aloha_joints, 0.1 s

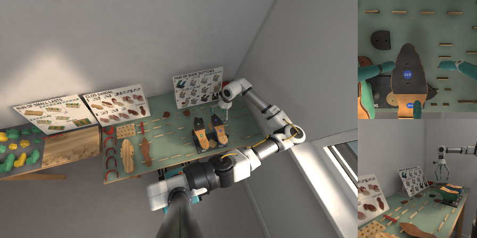R joints 48 87 -46 107 -91 96 -39, 379 -443 964, -8 0 -100, -52 -85 5, 88, tips 0 -51 199, 44 25 199, -44 25 199. Torso joints 377. Base. Camera 53 -29 1879, 39 -11 -91, -29 -96 -1
[0.838, 1.512, -0.806, 1.863, -1.590, 1.668, -0.684, 0.50, 0.000, -0.051, 0.199, 0.044, 0.025, 0.199, -0.044, 0.025, 0.199, 0.377, 0.000, 0.000, 0.000]

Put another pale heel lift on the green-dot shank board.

[0.843, 1.505, -0.802, 1.847, -1.597, 1.678, -0.695, 0.51, 0.000, -0.051, 0.199, 0.044, 0.025, 0.199, -0.044, 0.025, 0.199, 0.377, 0.000, 0.000, 0.000]
